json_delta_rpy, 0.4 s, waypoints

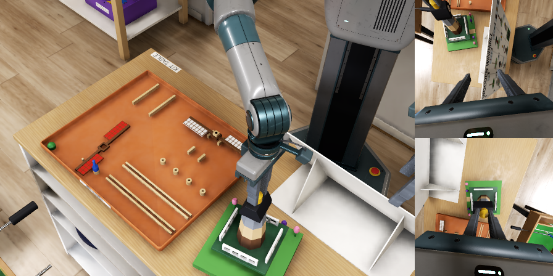R 768 -122 1080, 0 0 -100, 96 -28 0, 26. L 660 169 1131, -2 -22 -98, -99 12 0, 80. Base. Camera 1408 9 2042, -60 -24 -77, -38 93 1

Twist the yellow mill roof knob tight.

{"right": {"position": {"x": -0.3, "y": 0.0, "z": -3.9}, "rotation": {"roll": 0.0, "pitch": 0.0, "yaw": -14.5}, "grip": 0.11}, "left": {"position": {"x": 0.0, "y": 0.1, "z": -0.1}}}
